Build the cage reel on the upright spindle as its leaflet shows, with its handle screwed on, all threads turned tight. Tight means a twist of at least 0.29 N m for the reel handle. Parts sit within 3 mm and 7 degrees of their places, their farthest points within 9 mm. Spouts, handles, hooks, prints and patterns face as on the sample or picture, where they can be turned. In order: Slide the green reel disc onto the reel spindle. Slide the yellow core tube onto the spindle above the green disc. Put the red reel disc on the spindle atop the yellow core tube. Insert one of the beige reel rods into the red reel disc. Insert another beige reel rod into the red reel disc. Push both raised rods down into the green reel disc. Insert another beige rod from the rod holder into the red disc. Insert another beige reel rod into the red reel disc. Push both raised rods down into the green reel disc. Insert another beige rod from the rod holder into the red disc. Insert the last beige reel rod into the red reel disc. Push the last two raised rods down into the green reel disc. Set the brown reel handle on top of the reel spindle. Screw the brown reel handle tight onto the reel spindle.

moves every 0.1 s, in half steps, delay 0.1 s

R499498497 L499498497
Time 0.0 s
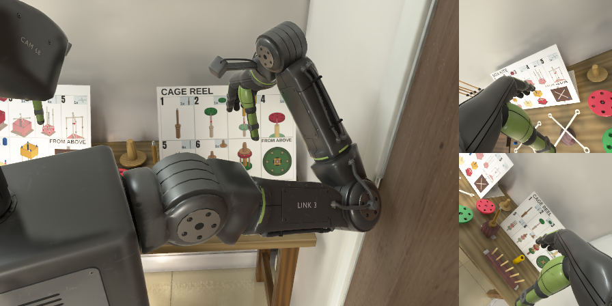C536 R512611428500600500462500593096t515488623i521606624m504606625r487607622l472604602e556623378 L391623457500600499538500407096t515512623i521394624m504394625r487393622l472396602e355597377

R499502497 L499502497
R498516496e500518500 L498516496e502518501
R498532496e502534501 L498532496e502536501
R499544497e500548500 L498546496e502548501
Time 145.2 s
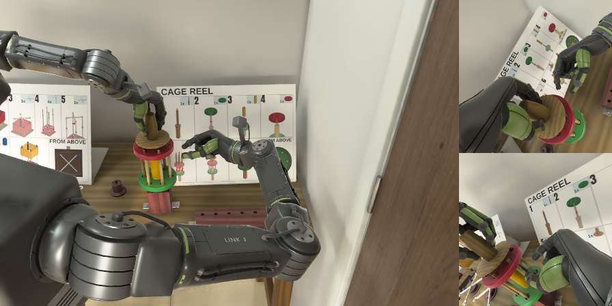C536 R477659465406534494494501600013t515528624i515568626m506544574r490540566l478539560e531641369 L455640463499600500436500423022t516471624i524434625m506435624r490459561l479460555e365586455

L499496497498592499500t500479493i498512497m499509497r500499497l500500498e460540509
L497496498498588499500t500482494i499511497m500508497r500499497l500499498
L497496498498586499500t500483495i499510498m500507498l500499498
L499496497501588498500t499491497i499506498m500503499r499499498l500499498e521566512
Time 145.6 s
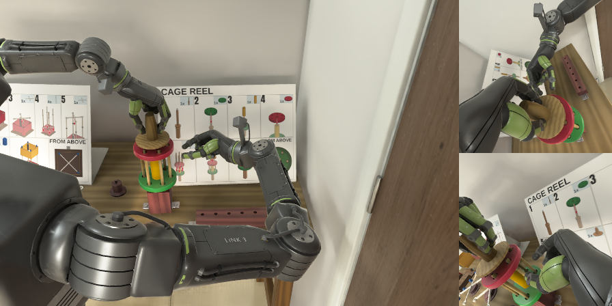C536 R477659465406534494494501600013t515528624i515568626m506544574r490540566l478539560e531641369 L455640463499600500402499480022t516471624i524434625m506434624r490459558l479460553e355595457

L499496497501592498500t499490497e550590512
L498496499500598500500t499494498i499504499m500502499r500499499e569576506
L497496501500604500500t500498500i500501500m500501500r501500500l500500501
L498494496500598500500t500501500i501499500m500499500r501501501
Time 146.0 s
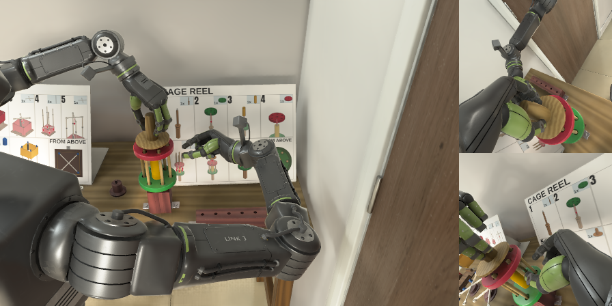C536 R477659465406534494494501600013t515528624i515568626m506544574r490540566l478539560e531641369 L455641464500600500413500549024t515473624i524434625m506434625r490458556l478459551e364611459

L498494496500560500500t500503500i500497500m500497500r500501501
Lt500505500i500495500m500495500
Lt500505500i500495500m500494500r500501502l501501503
L496500499i500497500m500497500r500501506l501501504
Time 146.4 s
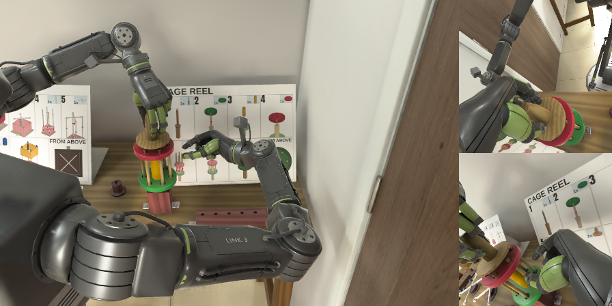C536 R477658465406534494494500600013t515528624i515568626m506544574r490540566l478539560e531641368 L455640463500600499436501577032t515477624i524430625m506430625r490459557l478459552e376611457

Lt500501500l500501503
hold
L500500500r500500502l500500502
Lr500500502
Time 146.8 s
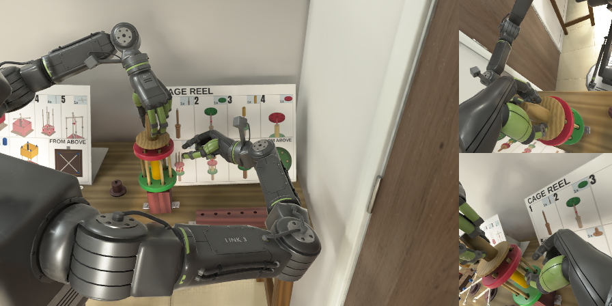C536 R477659465406534494494500600013t515528624i515568626m506544574r490540566l478539560e531641369 L455640463500600499436500577036t515479624i524428625m506428625r491460563l478460556e376611457

hold
Lr499500502l500500502
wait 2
L497498498503472499500
L498498499503426499500l501501501
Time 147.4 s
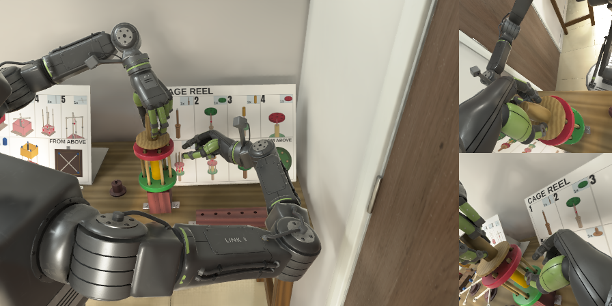C536 R477659465406534494494500600013t515528624i515568626m506544574r490540566l478539560e531641369 L455640463500600500436500577036t515479624i524428625m506428625r490460566l478460559e376611457

L496498499500402500500e417496509
L494498498499400497500
L497498498499404497500
L499498497499406497500
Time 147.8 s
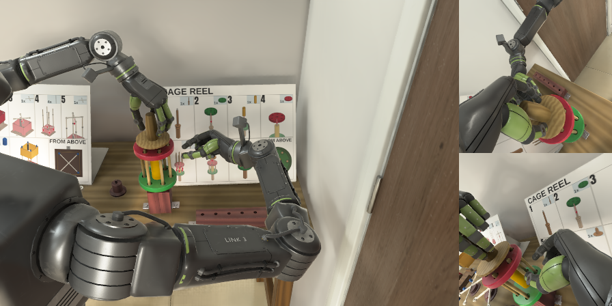C536 R477658465406534494494500600013t515528624i515568626m506544574r490540566l478539560e531641369 L455641464499600501403499523036t515479624i524428625m506428625r490460566l479461560e361610459

L501498498500408500500
L498496499500406500500
L498496499499404497500
L500498500499400497500
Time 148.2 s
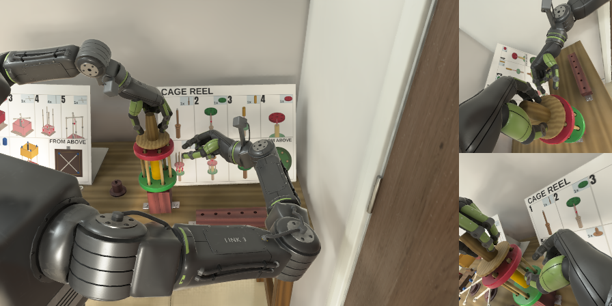C536 R477659465406534494494501600013t515528624i515568626m506544574r490540566l478539560e531641369 L455641463499600500411499455036t515479624i524428625m506428625r490460566l479461560e358603458

L500498500500394500500t500499500i500501500
L500496500500390500500t500495500i500505500m500504500
L499498497500388500500e597468479
L498500496500388500500t500496500i500505500m500504500e597438464
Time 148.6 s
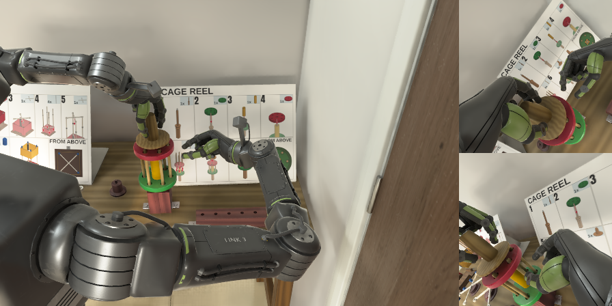C536 R477659465406534494494501600013t515528624i515568626m506544574r490540566l478539560e531641369 L455640463500600500469500405034t515478624i524429625m506429625r490460566l479461560e372598457

L497498498502390501500t500501500i500504500m500504500e593426452
L496494499502448501500m500504500e545450470
L497496501500536500500t501483496i499508498m500506498r500499499l500499498
L494498501497592501500t503467488i497514495m500512494r500500497l501500497e421496524
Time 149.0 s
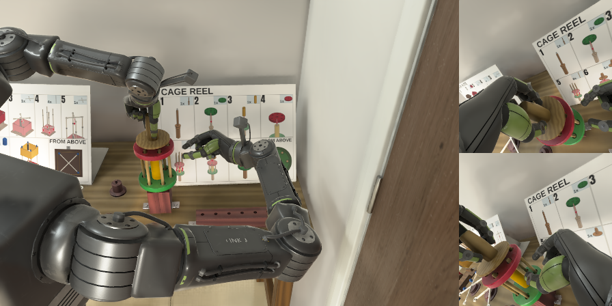C536 R478659465406534494494500600013t515528624i515568626m506544574r490540566l478539560e531641369 L456640463500600501534501406027t515476624i524435626m506434625r490460566l479461560e388586450

L493498500497610501500t504460483i497518493m500516492l501500497
L497498498500610500500t503466485i497517493m500515493r500500497l501500497
L499498497500610500500t503468487i498518494m499515494r500500497e411528517
L499498497500606500500t502471489i498515495m499513495l500500498
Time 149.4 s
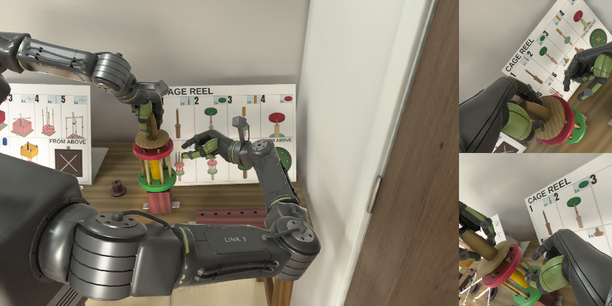C536 R477659465406534494493501600013t515528624i515568626m506544574r490540566l478539560e531641369 L455641463500600500461499408021t516472624i524436625m507435624r490460563l479461557e369588455

L497498498498596499500t501476491i498513496m499511496r500500497l500500498
L498498499498590499500t501480494i498510497m500509497l500500498
L498498499498588499500t500483495i498509498m500507498r500499497l500499498
L498496499498586499500t500486496i498508498m500506498l500499498
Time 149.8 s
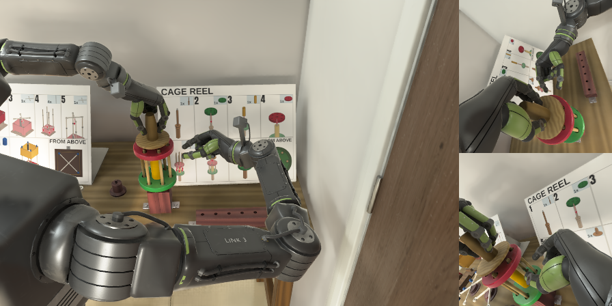C536 R477659465406534494494501600013t515528624i515568626m506544574r490540566l478539560e531641369 L455641463499600500409499459022t516472624i524435625m506435624r490460560l479461554e357595457

L498496499498588499500t499488497i499507498m500505498r500499498
L498496499500592500500t499489497r500499498l500499498e548572508
L498496499500598500500t500493498i499505499m500504499r500499499l500499499
L498496499500604500500t500498500i499501500m500501500r500500501l500500501
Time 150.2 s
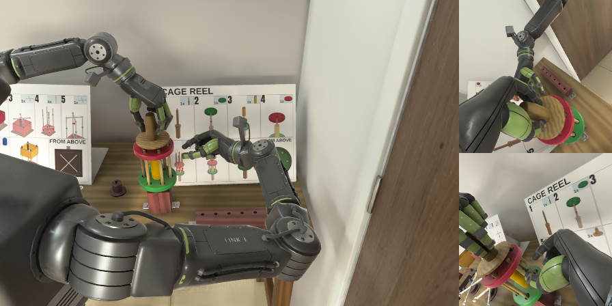C536 R477658465406534494494501600013t515528624i515568626m506544574r490540566l478539560e531641369 L455640463499600500403499524023t515473624i524435625m506434625r490459557l478459552e360607459

L498496499501582498500t500501500i500498500m500498500
L497496498501500498500t500503500i500496500m500496500
L497498498502426501500t500505500i500493500m500493500r500500501
L494498498500400500500t499505500r500500502l500500502e425486504
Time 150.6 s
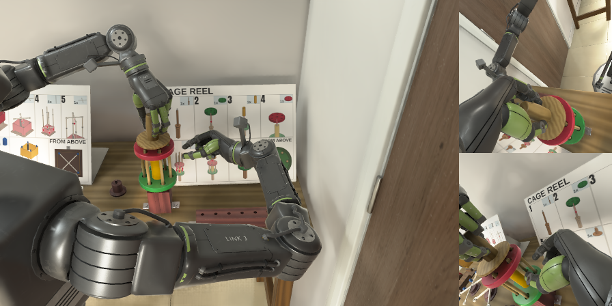C536 R478659465406534494494501600013t515528624i515568626m506544574r490540566l478539560e531641368 L456640463500600500423500563027t516475624i524433626m506433625r490459558l478459553e370611458

L496498499501402498500t499503500m501498500
L498498499501406498500i500499500m501500500r500499504l501503503
L501498498499410497500r500500504l501502503
L499498497498410499500l501501503
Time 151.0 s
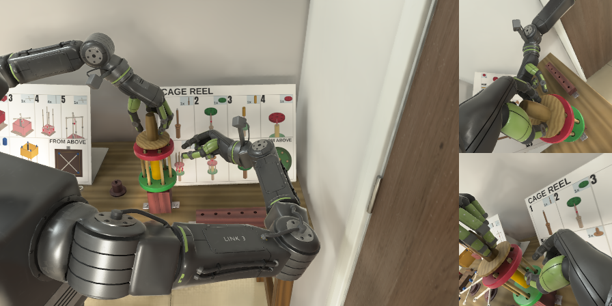C536 R477658465406534494494501600013t515528624i515568626m506544574r490540566l478539560e531641369 L455640464499600501400500495037t515479624i524427626m506428625r490459561l478460555e357606458

L499498497500406500500t500499500r500500502
L498498499501402498500r500500502l500500502
L500496500501398498500
L500498500500392500500t500495500i500506500m500504501r500501502l500500502
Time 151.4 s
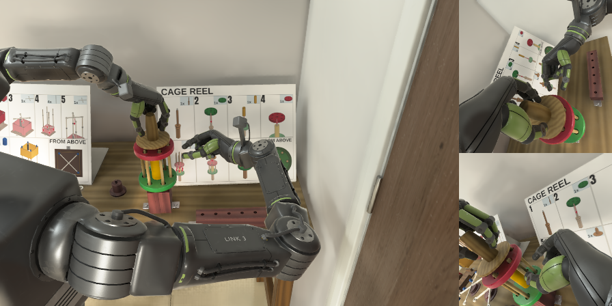C536 R477659465406534494494500600013t515528624i515568626m506544574r490540566l478539560e531641369 L455641463500600500427500432036t515479624i524427626m507428625r490459564l479461558e361599458

L500498500500388500500e593478484
L498498499500388500500t500495500i500506500m500505500e597460472
L497498498500390500500t500499500i500502500m500501500e597436457
L497496498502410501500t501488497i499506498m499506498r500500499l500499499e577424451
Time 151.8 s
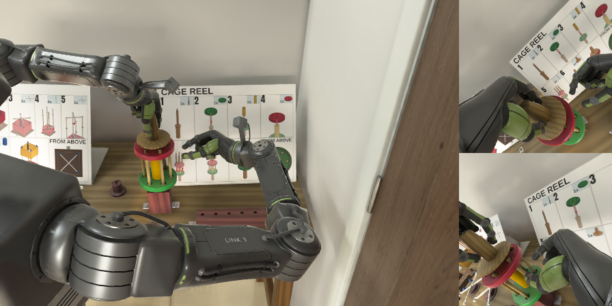C536 R477659465406534494494501600013t515528624i515568626m506544574r490540566l478539560e531641369 L455641463501600500500500400027t515475625i524433626m507432626r490460566l479461560e380593454

L496496499502490501500t503475491i498513496m499512495r500500497l501500497e511444476
L496496499499570502500t504467487i498517494m499516493
L493496500497604501500t503471489i498516495m500514494r500500497l501499497
L496496499498610499500t502471489i498517494m500514494r500500497l501499497
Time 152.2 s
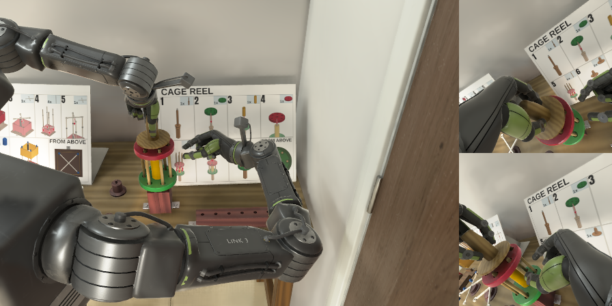C536 R478659465406534494494500600013t515528624i515568626m506544574r490540566l478539560e531641369 L456641463500600500512500401022t516471624i524434625m506434625r490460564l479461557e383582450

L497496498500612500500t501473490i497515495m500513495r500500497
L499496497500610500500t501476492i498513496m500511496r500500497l500500498
L499496497500602500500t500480494i498511497m500509497r500500497l500500498e431538513
L498496499498594499500t500483495i499509498m500508497l500500498
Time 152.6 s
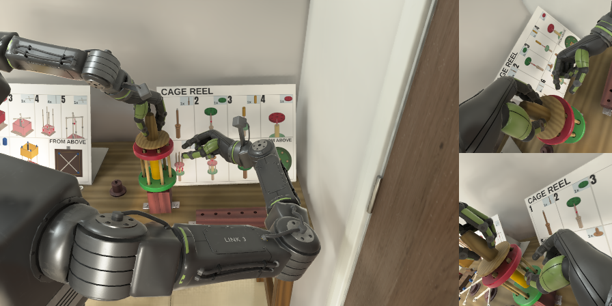C536 R477659465406534494494500600013t515528624i515568626m506544574r490540566l478539560e531641369 L455641463499600500435499424022t516472624i524435625m506435625r491460560l479460554e363588455

L498496499498590499500t500485496i498508498m500507498r500499498l500499498
L498496499498588499500t500487496i499507498m500506498
L498496499499588497500t499489497i499506498m500505498r499499498l500499499
L498494499501590498500r499499499l500499499e534580511
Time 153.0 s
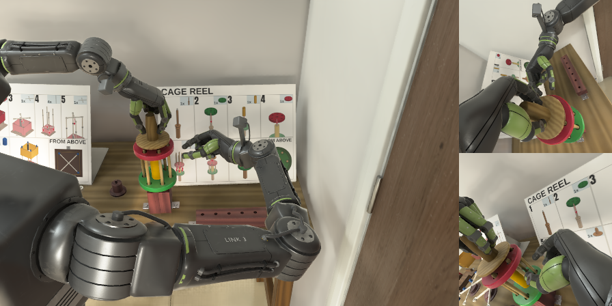C536 R477659465406534494494501600013t515528624i515568626m506544574r490540566l478539560e531641369 L455641463499600500402499482023t515472624i524435625m506434625r491459558l479459552e356597457

L498494499500594500500e562590508
L498496499500600500500t500495499i499503499m500502499
L498496499500606500500t500501500i500499500m500499500r501500501l500501501
L497494498500578500500t500502500i500497500m500497500
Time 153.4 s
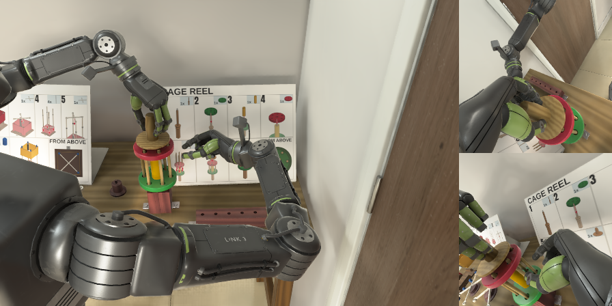C536 R477659465406534494494501600013t515528624i515568626m506544574r490540566l478539560e531641368 L455641464500600500414500551023t515473624i524435625m507434625r490459557l478458551e367612459

L498494496501534498500t500504500i500496500m500496500
Lt500505500i500494500m500494500r500501502l500500502
Lm500496500r500502503
Lt500502500r499501506l501501505
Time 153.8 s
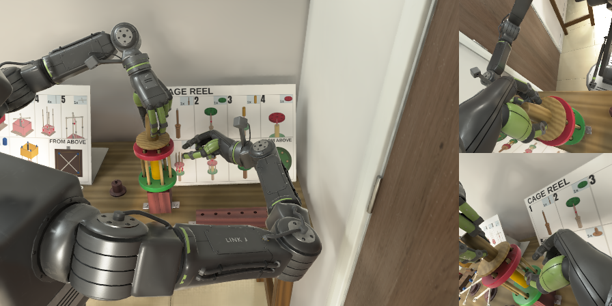C536 R477659465406534494494500600013t515528624i515568626m506544574r490540566l478539560e531641368 L455640463501600500437501577032t515477624i524430625m507430625r491459558l478459553e376612457

hold
L498500499500486500500l500500503
L498500499502444501500r500500502l500500502
L496498499502408501500r500500502
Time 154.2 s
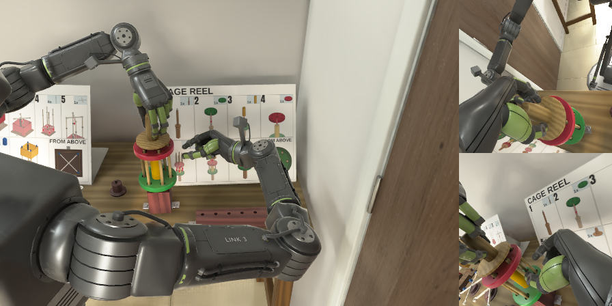C536 R477659465406534494494500600013t515528624i515568626m506544574r490540566l478539560e531641369 L456640463500600500433500574037t515479624i524427625m507427625r490460564l479460557e375612458

L494498498501400498500e419488505
L495498497499402497500l500501501
L499498497498404499500
L501498498498406499500
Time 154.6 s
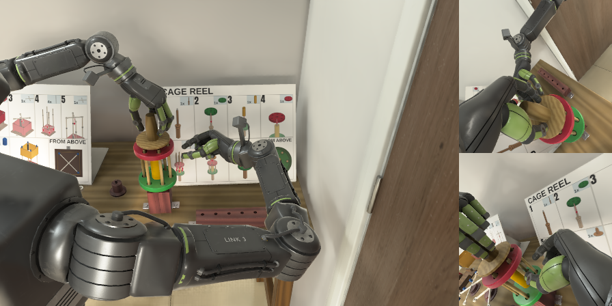C536 R477659465406534494493501600013t515528624i515568626m506544574r490540566l478539560e531641369 L455641463500600501401499513037t515479624i524427625m507427625r490460566l479461559e359609459

L498498499499408497500
L498498499501406498500
L498496499500402500500
L500496500500396500500
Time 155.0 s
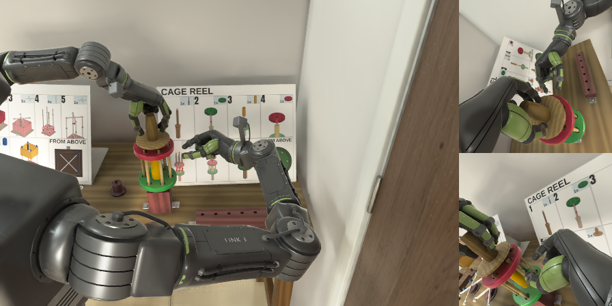C536 R477659465406534494494501600013t515528624i515568626m506544574r490540566l478539560e531641369 L455641463500600500416500446037t515479624i524427625m507427625r490460566l478461559e359603458

L500498500501390498500t500495500i500505500m500505500
L498498499501388498500
L498498496500388500500i500505500m500505500e597454472
L497498498499390502500t500499500i500505500m500505500e595422456
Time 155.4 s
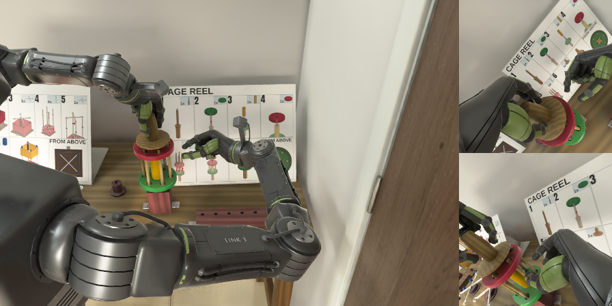C536 R477659465406534494494501600013t515528624i515568626m506544574r490540566l478539560e531641369 L455640463501600500482500402030t515476624i524431625m507431625r490460566l478461559e375598456

L497494501502416501500t500493498i499503499m500503499e570434458
L497496501500500500500t502478493i498510497m499509496r500499498l501499498
L496498499497576501500t504464485i497516494m499516492r500500497e437492518
L493498500500606500500t504464485i498518494m499517493l501499497
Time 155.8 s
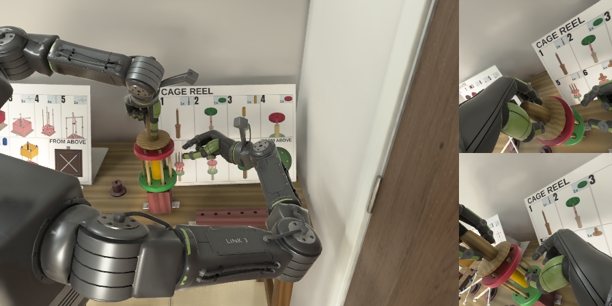C536 R478659465406534494494500600013t515528624i515568626m506544574r490540566l478539560e531641369 L456641463500600500528500404023t516473624i524434625m506434625r490460565l479461559e386586450

L494498498500610500500t503465485m500517493r500500497
L498498496499612502500t502467486r500500497l500500498e409528520
L499498497500610500500t501470488i497516495m499515494r500500497l500500498
L499498497498602499500t500474490i497512496m499512495r500500497l500500498e433534510
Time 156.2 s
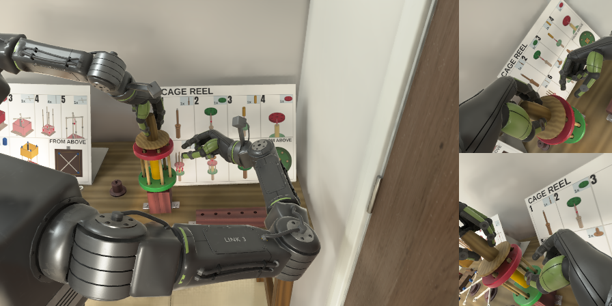C536 R477658465406534494494500600013t515528624i515568626m506544574r490540566l478539560e531641369 L455641463499600500450499413021t517471624i524435625m507435625r490460562l479460556e367588455

L498498499498592499500t499479493i498510497m499509496l500499498
L498498499498588499500t499483495i499508498m500508497r500499497l500499498
L498498499498588499500t498485496m500507498l500499498
L498496499501588498500t499486496i499507498l500499498
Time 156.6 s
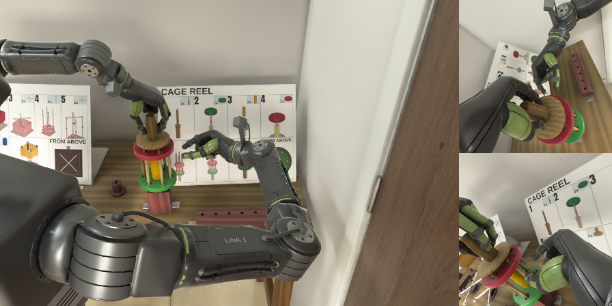C536 R477659465406534494494501600013t515528624i515568626m506544574r490540566l478539560e531641369 L455641463499600500405499468022t516472624i524435625m506435625r490460559l479459553e356596457

L498496499501590498500t498487496r500499499e533568508
L498496499500594500500t499488497i499506499m500506498e557572505
L498496499500602500500t499495499i500502499m500502499
L498496499500602500500t500501500i500499500m500499500r500501501l500500501
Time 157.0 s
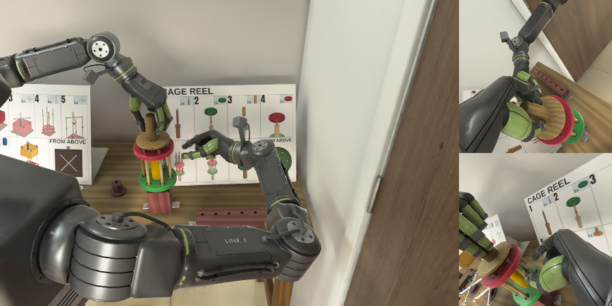C536 R477659465406534494494501600013t515528624i515568626m506544574r490540566l478539560e531641369 L455641463500600500406500535023t516472624i524435625m506434625r490459557l478458551e363609459

L497496498500536500500t500502500i500497500m500497500
L497498498502448501500t500504500i500495500m500495500
L493498500503406499500t499505500i500494500m500494500r500500502l500500501e425488507
L494498498501400498500i500496500m500496500r500500502l501503503
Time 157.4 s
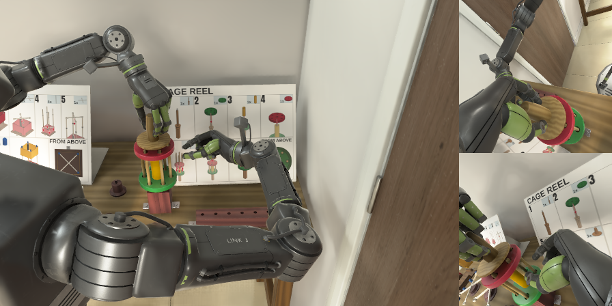C536 R478659465406534494494500600013t515528624i515568626m506544574r490540566l478539560e531641368 L456641463499600500416499554029t516475624i524432625m506431625r490460558l478458552e368611458

L498498499501404498500r500499505l500502503
L501500498501410498500r500500504e473460496
L501498498501410498500l500500502
L499498497498408499500r500500502e516478498
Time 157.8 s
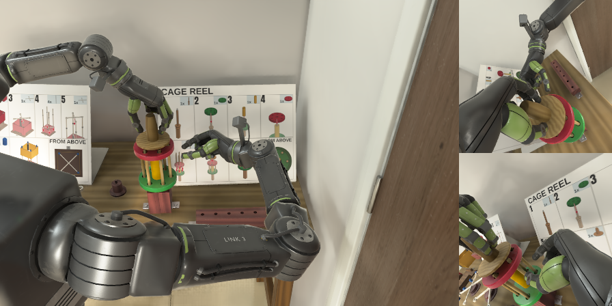C536 R477659465406534494494501600013t515528624i515568626m506544574r490540566l478539560e531641369 L455641464500600501401500486036t515479624i524428625m506428625r491459562l478460555e356605458

L499496497498404499500t500499500r500500502l501500502
L498498499501398498500
L498498499501394498500t500498500i500502500m501502500r500500502l501500503
L500496500500390500500t500495500i500504500m501505500e589472486
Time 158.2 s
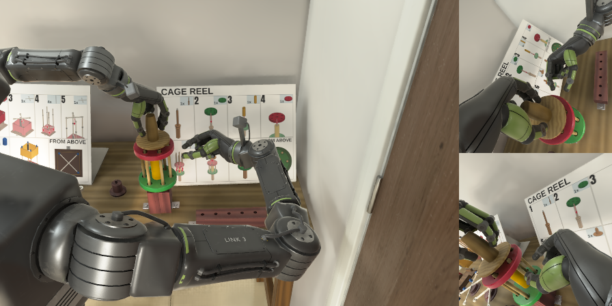C536 R477659465406534494494501600013t515528624i515568626m506544574r490540566l478539560e531641369 L455641463500600500435500424036t515479624i524428625m506428625r491459564l479460557e363599458

L500498500500388500500i500504500e599458475
L498498499500390500500t500496500i500504500m500505500e597432460
L497498498499392502500t500501500i500504500m500504500e594422448
L496496499502454501500t500497500i500501500m500501500e541442465
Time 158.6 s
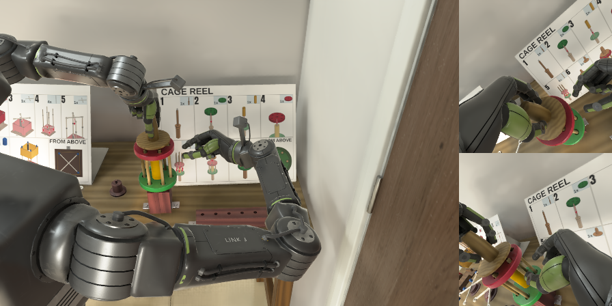C536 R477659465406534494494500600013t515528624i515568626m506544574r490540566l478539560e531641369 L455641463501600500512500401027t515475624i524432625m507433625r491459566l479461560e383589453

L496496499502544501500t502480494i499508498m499508497r500500498l500500498
L493498500497596501500t503468488i498513496m499513494r499500497
L494496498497610501500t502473490i498512496l500500497
L497496498500612500500t501472490i498515496m500515494r500500497
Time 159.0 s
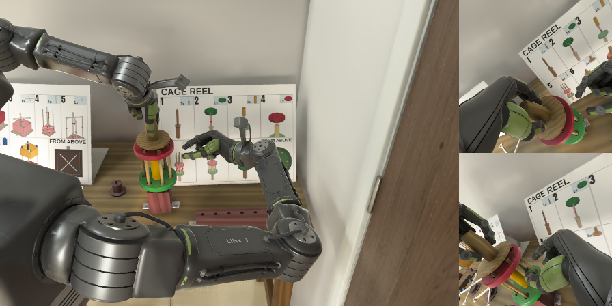C536 R477659465406534494494500600013t515528624i515568626m506544574r490540566l478539560e531641369 L455641463500600500500500400022t516471624i524434625m506434625r490459564l479460558e379582451

L499496497500612500500t501472489i498515495r500500497l501500498
L499496497500604500500l501499498
L498496499498596499500t500476491i498511496m499512495r500500497l501499498e443534509
L498496499498590499500t499480493i499509497m499510496l500500498
